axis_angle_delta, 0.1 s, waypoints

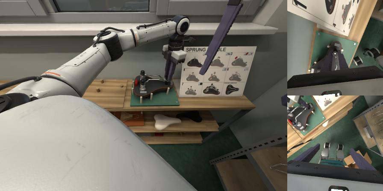R 373 10 352, 0 0 -100, 0 -100 0, 128. L 590 264 124, 0 0 -100, -39 -92 0, 22. Base. Camera 130 53 470, 51 46 -73, 67 -75 0

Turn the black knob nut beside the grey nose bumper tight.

right position: 0.0 0.0 0.0
left position: -0.1 0.1 0.0; rotation: 0.00 0.01 -1.00 53.2; gripper: 0.0
base: 0.0 0.0 0.0
